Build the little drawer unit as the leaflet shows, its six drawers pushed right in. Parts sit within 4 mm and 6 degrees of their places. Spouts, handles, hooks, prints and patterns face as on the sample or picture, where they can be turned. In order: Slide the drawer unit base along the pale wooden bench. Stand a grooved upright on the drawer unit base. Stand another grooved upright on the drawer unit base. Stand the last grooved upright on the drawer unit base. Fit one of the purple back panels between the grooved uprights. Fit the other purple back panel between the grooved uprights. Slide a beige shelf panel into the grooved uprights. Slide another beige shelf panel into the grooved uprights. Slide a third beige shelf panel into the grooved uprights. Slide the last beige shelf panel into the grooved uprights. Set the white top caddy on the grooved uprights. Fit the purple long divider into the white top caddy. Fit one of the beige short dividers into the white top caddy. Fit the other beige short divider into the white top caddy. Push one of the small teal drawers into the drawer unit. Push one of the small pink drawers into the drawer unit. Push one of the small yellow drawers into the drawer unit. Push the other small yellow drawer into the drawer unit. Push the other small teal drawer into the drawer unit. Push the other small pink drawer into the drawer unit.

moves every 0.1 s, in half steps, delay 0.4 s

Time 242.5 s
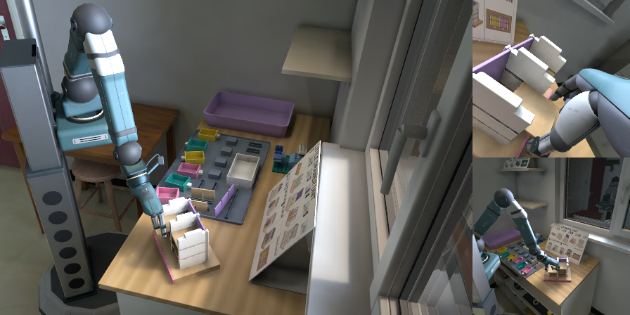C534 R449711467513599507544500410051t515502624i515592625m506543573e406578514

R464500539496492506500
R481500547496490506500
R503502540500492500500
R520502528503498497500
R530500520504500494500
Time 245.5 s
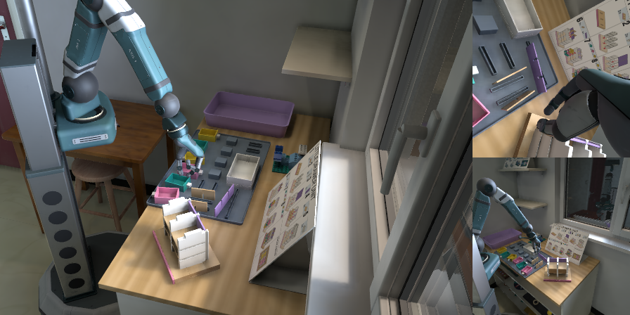C534 R466696512474592472595530510000t516536622i517555623m506543573e406566542

R556532598488414518500t500499500
R556530598488414518500
R556530598490414517500
R557530596489414515500
R557530596492414516500
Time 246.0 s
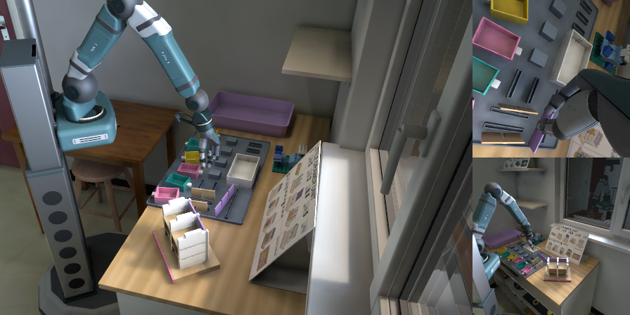C534 R482703535491583445554550567004t515533625i516560626m506543574e421573551

R559530595492414516500
R561530594494414516500
R560530592496416517500
R557526585498424516500
R550522573499436513500
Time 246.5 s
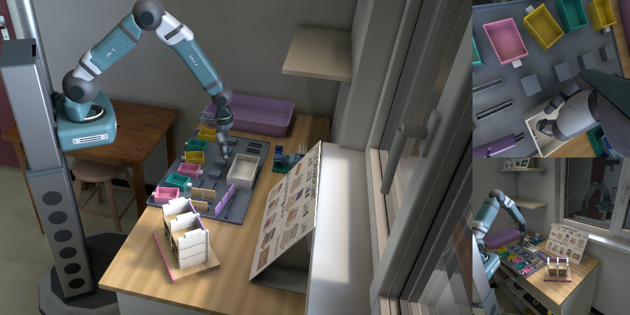C534 R498711560525578443484561577004t515532624i516561626m506543574e435585563

R536516550499454509500
R523510529500472504500
R512504512501488502500
R503500503500496500500
hold
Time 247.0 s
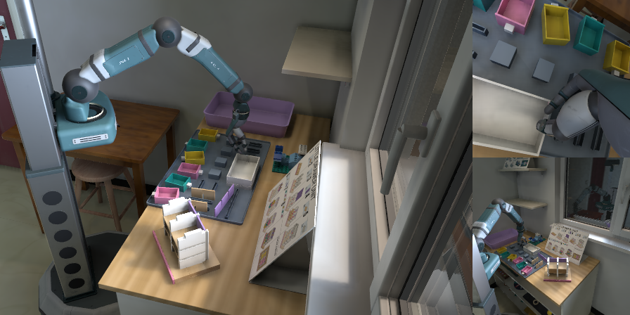C534 R514718584546582466429557542004t515532624i516561626m506543574e446602576

hold
Rt508508500i503495500m499496495
Rt511516497i503487496m499499493
Rt511516496i503489496m499499493
Rt508510496i502494497m500499494
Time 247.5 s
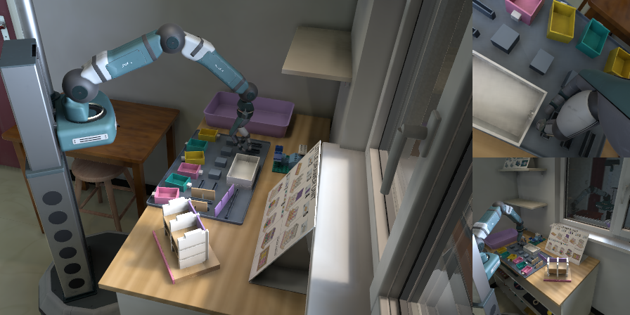C534 R517719589548583473423555532004t515532624i516561626m506543574e448607578

Rt507506497i502495498
Rt506505498
Rt505504498i501495498
Rt504503498
Rt503502499
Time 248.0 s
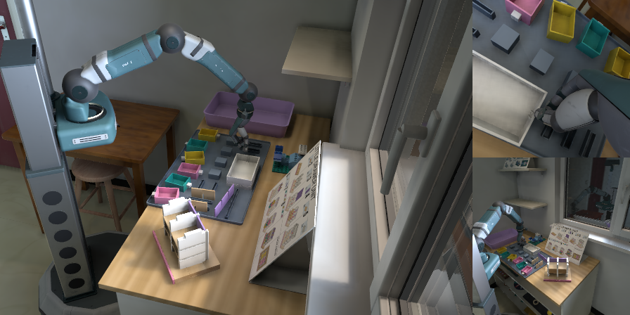C534 R517719589548583473423555533000t528545622i519552623m505541565e448607578

Rt503501499
hold
Rt503500500
Rt498500500
Rt503500500
Rt503500499
Rt503500499
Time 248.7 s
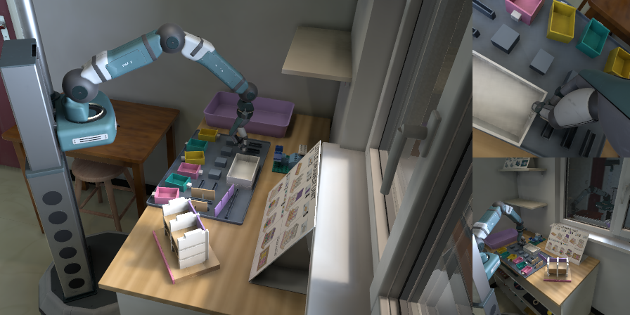C534 R517719589548583473423555533000t538549620i521547621m506540564e448607578

Rt503500499
hold
Rt503500500
hold
Rt503500499
hold
Rt503500499
hold
Rt503500500
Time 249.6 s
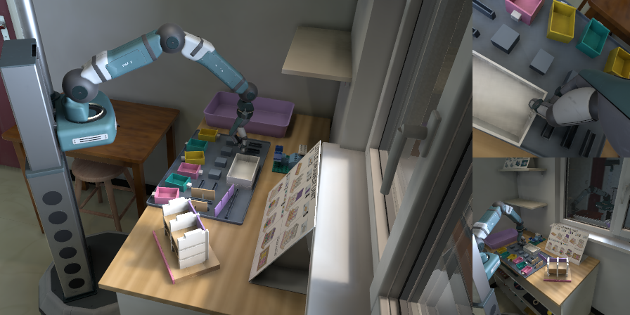C534 R517719589548583473423555533000t544549618i521547621m506540564e448607578

R500502500t502500499
R502510499500498500500t502501499
R504522498t502501499
R504532498500498500500t502500499
R502536499t502500499
R498534501
R498528501t502500500
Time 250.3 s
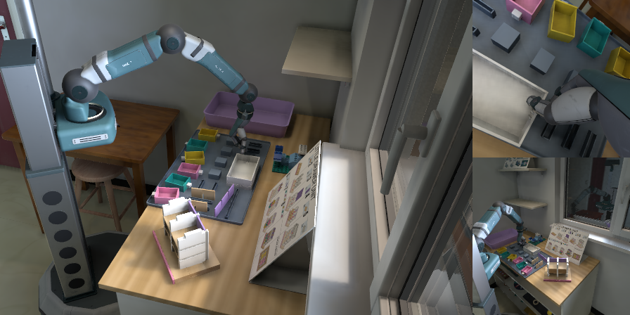C534 R517721588548583473423555532000t549549617i521547621m506540564e448607578

R500516500t502500500
hold
Rt501500499
hold
Rt489503502
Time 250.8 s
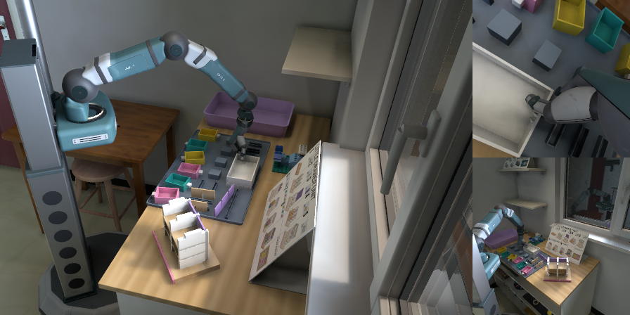C534 R518729588548583473423555532000t552549616i521547621m506540564e450613579

Rt484503503
Rt485503502
Rt484502501
Rt484500502
Rt484499501
Rt484500500i500499499
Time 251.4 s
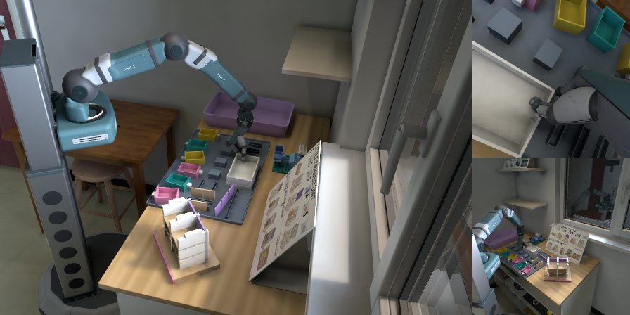C534 R518729588548583473423555532000t542551618i521547621m506540564e450613579

Rt484503498i499498498
Rt485506498
Rt486509498i500497498
hold
hold
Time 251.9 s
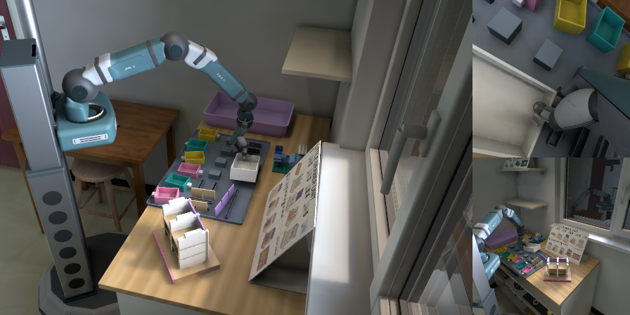C534 R518729588548583473423555532000t535549618i520548621m506540564e450613579

hold
R499484498
R497466493500504500500
R485448465499516498500
R471440430498532496500
R461442401498544496500
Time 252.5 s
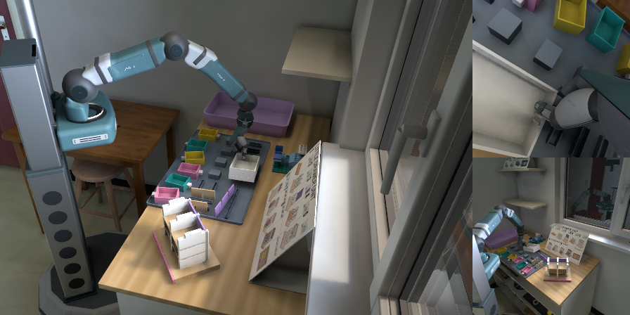C534 R518729588548583473423555532000t534552618i520549621m506540564e450613579

R458450388498552496500
R456454384498556496500
R455452382498558496500
R455452380498558496500
R455454380498560496500
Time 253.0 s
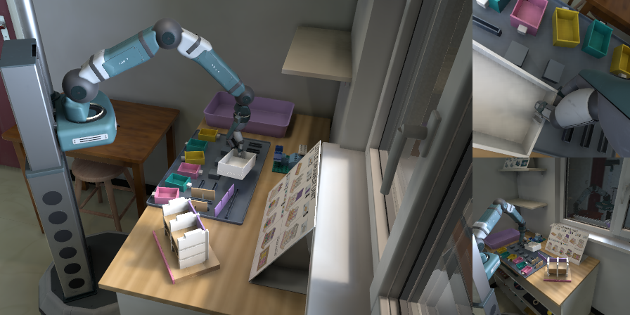C534 R512717575544582464432557546000t534552618i520550622m506540564e445599571

R457454381498562496500
R457454381498562496500
R457454379498562496500
R458454377498562496500
R459458374498564496500
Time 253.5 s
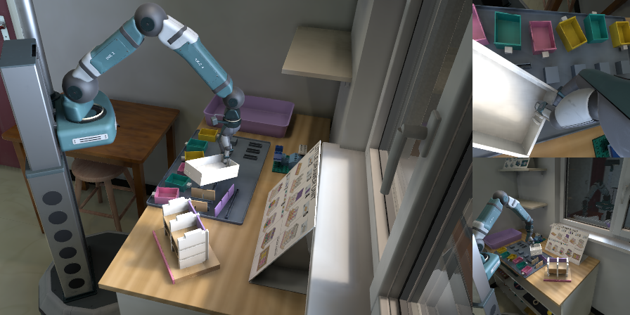C534 R500704542523580445467560573000t534552618i520550622m506540564e435585554

R458464372498566496500
R455470371500566496500
R455478369500566496500
R456486367500566496500
R453492366500566496500
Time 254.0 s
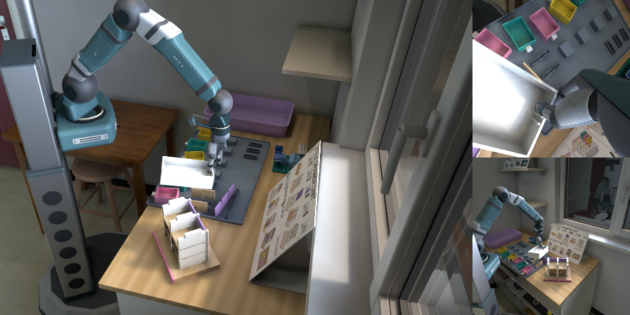C534 R487693509492580440515561578000t534552618i520550622m506540564e425578540

R452494364500566494500
R453498366498562494500
R454500374498558494500
R460502387498552496500
R470502417498536496500
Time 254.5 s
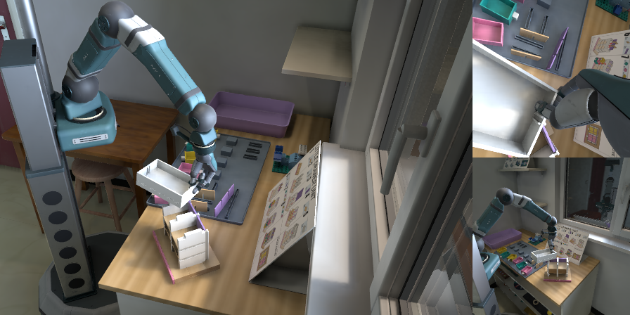C534 R474687475462580454560559554000t534552618i520550622m506540564e419579524

R481504449499520498500
R491502478500510500500
hold
R500500500
hold
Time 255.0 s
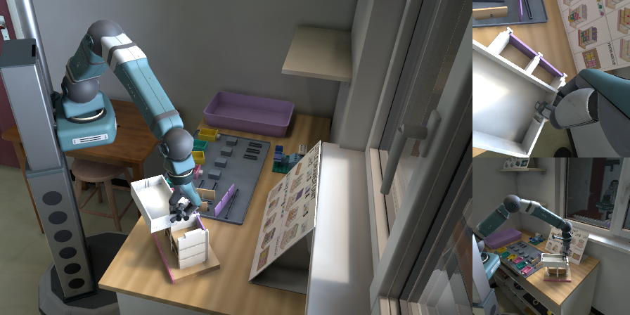C534 R462687446448582476581556518000t534552618i520550622m506540564e416587509

R503500501
R514500503
R528500506500500500500
R542500507499500498500
R549500508499502498500
R551498509498502496500
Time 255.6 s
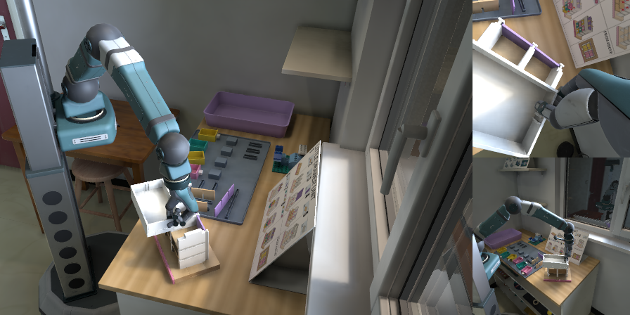C534 R461688443447582478582556514000t534552618i520550622m506540564e415589507

R552500511
R547500509499502498500
R542504508499502498500
R528510504
R510514502
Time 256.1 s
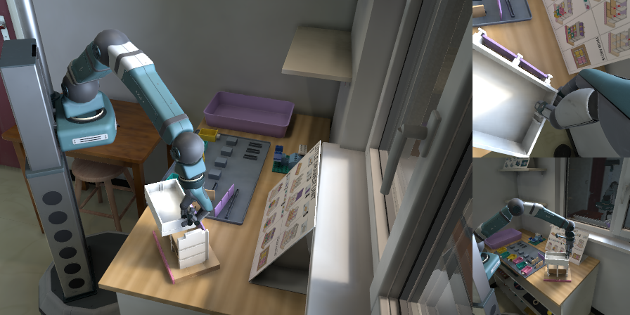C534 R472688444449583478583554513000t534552618i520550622m506540564e420592508

R501510502
R501502502500500500500
hold
hold
R500500500
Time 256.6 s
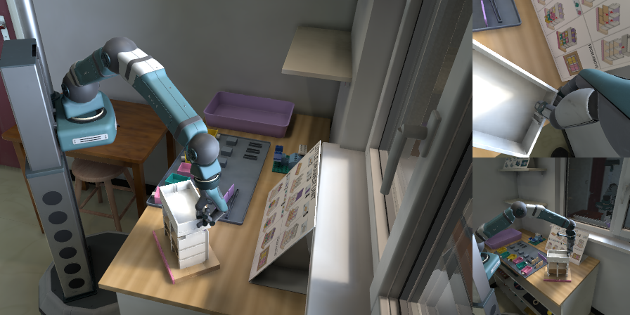C534 R481690446450584478584553512000t534552618i520550622m506540564e425597508

R497500499500502500500
hold
R500500500
R501502502
R501504502
R500506500
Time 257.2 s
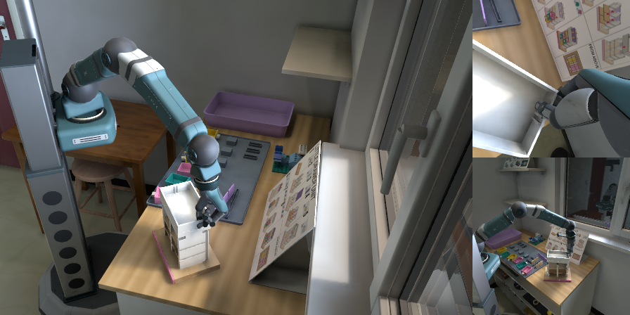C534 R481691446450584478584553511000t534552618i520550622m506540564e425597508

R500508500
R499504503
R498502505
hold
hold
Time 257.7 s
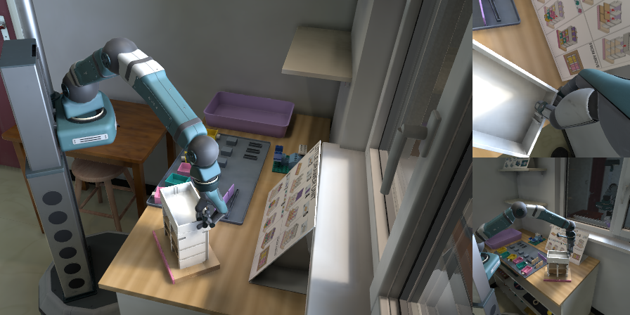C534 R481692446450584479584553511000t534552618i520550622m506540564e425597507

R501498502500500500500
R499498503499500498500
R499498503497500497500
hold
hold
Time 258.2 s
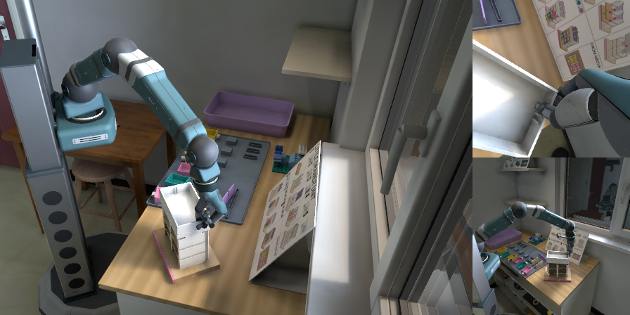C534 R480692446450584479584553511000t534552618i520550621m506540564e425597507

R500498500499500498500
R501498502
R499498503498500496500
R499498503497500497500
R499498503497500497500
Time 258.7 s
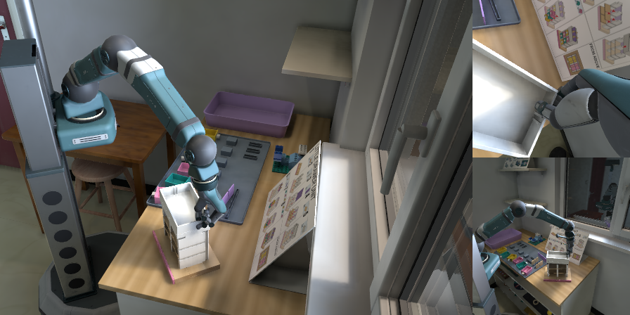C534 R480692446451584477585552510000t534552618i520550621m506540564e424596508

hold
hold
R503500501503500503500
R504500500507500506500
R504500500
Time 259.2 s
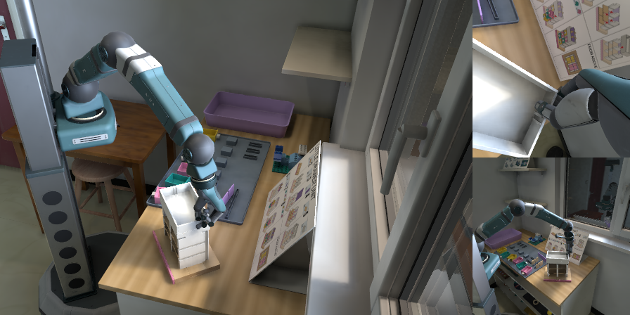C534 R480692447453585475586550509000t534552618i520550622m506540564e423594509

R504500500
hold
R501498502499500498500
R499498503497500497500
R499498503496500495500
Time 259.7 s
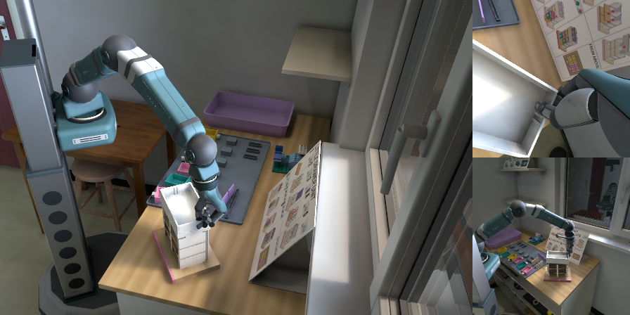C534 R480692447451584477585552510000t534552618i520550622m506540564e424596508

R499498503497500497500
hold
R498498501499500498500
hold
R497500499
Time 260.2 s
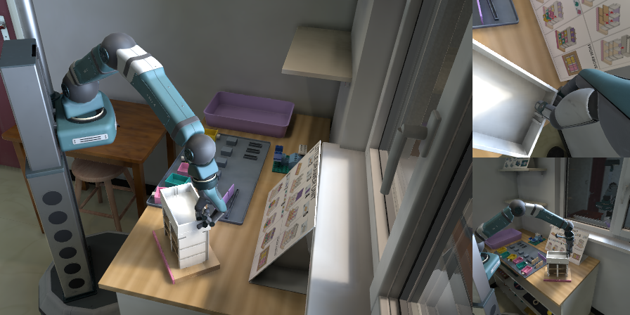C534 R481692447453585476586550509000t534552618i520550622m506540564e423594509

R497500499
hold
hold
hold
R503500501503500501500
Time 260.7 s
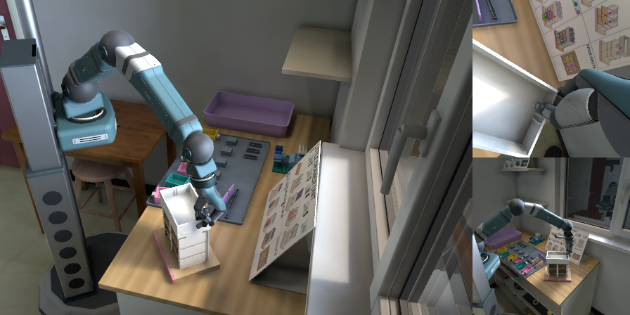C534 R480692447454585474587549508000t534552618i520550622m506540564e423593509

hold
hold
hold
R498504501
R498510501
R498518501
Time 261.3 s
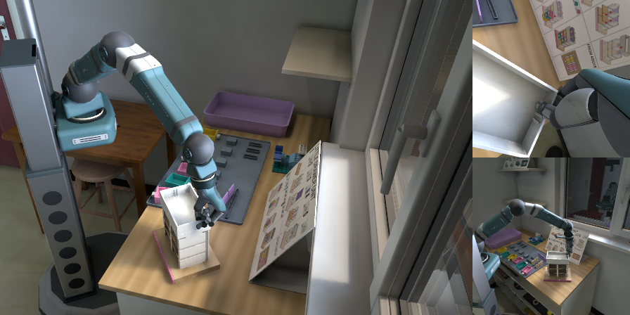C534 R480692447454585475586550509000t534553618i520550622m506540564e423594509

R500522500503500501500
R498524501
R497522499
R496522500
hold
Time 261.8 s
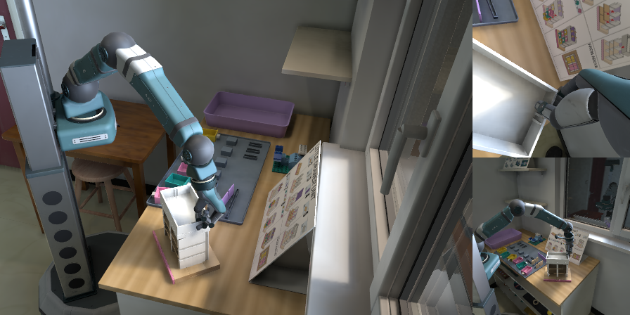C534 R480693447454585475587549509000t534552618i520550621m506540564e423594509

hold
R497514499
R499510498
R499504498500500500500
R501502497
R501500497
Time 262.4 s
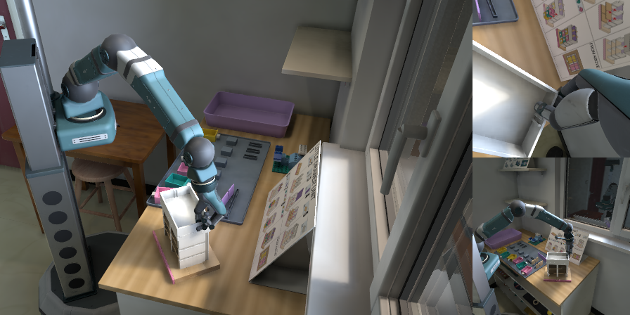C534 R481695447454585475587549508000t534551619i520548621m506540564e424595508

R499502498
hold
hold
Rt509489503i501497500
Rt509484504i501494499
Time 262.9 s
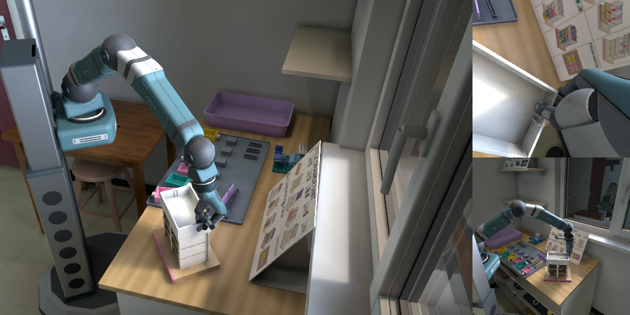C534 R481694446454585475586550509000t534551619i520549621m506540564e424595508

R500502500t509480505i500494499
Rt509488501i500495499
Rt509504497i500498500
Rt509511494i501502500
Rt504511495i500506501
Rt501507497i499506501
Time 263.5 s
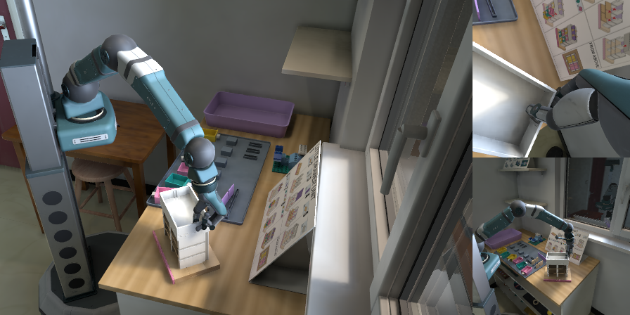C534 R481695446454585475586550509000t543537622i521545621m506540564e424595508

Ri499506501
R500500500t499502500i500502500
Rt497500501i500499500
Rt495500502i500497500
R500498500
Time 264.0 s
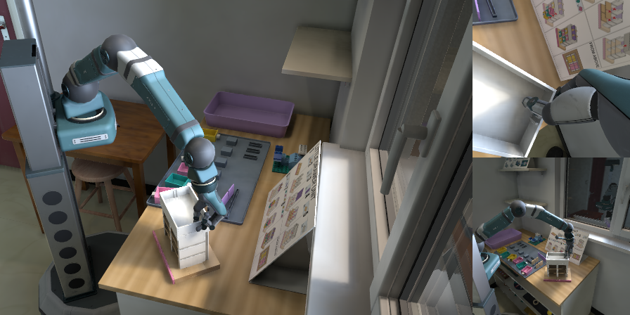C534 R481694446454585475586550509000t553544617i521548621m506540564e424595508

R501490497
R500476496
R500456496t499500500
R499444498
R500450500
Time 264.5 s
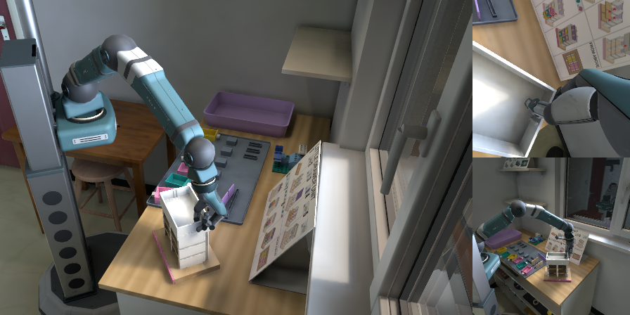C534 R481694446454585475586550509000t548545619i520548622m506540564e424595508

R500466500
R502482499
hold
hold
hold
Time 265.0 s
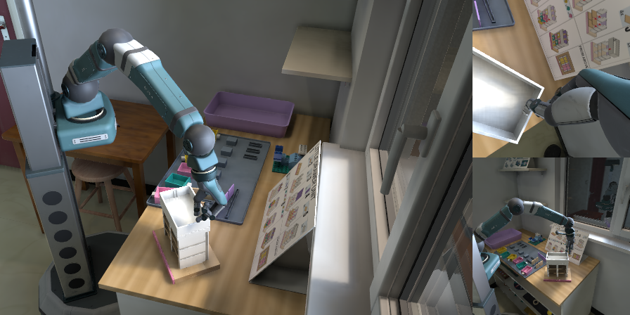C534 R481684445454585475586550508000t547545619i520547622m506540564e422592510

R504502514500498500500
R507504532501492502500
R515508563502484504500
R521516589502476506500
R527528608503470507500
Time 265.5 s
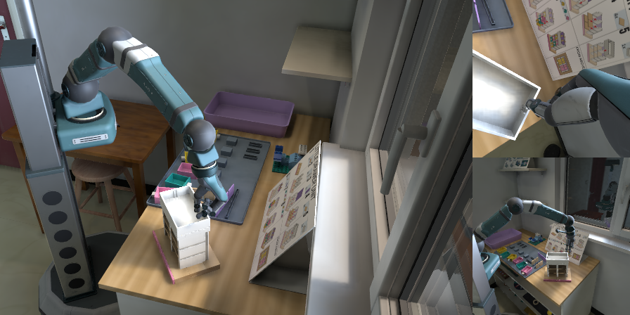C534 R481682446454585475586550509000t547545619i520547622m506540564e422591510

R530540615503468507500
R530556613503468507500
R528564610503470507500
R525570609503470507500
R527570606503468507500
